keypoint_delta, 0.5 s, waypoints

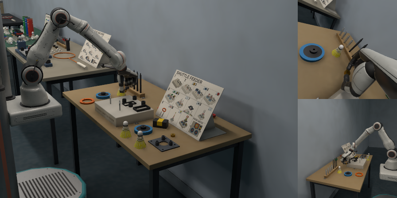R -156 807 2329, 1 100 0, 37 0 93, 7, tips 24 46 155, 26 85 157, 9 63 90, -14 60 80, -31 60 73. Base. Camera 875, 0 35 94, 100 0 0

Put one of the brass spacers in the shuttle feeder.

R463443400499499505494500491t501505499i501495498m500501499r499502499l501500500 B500500500
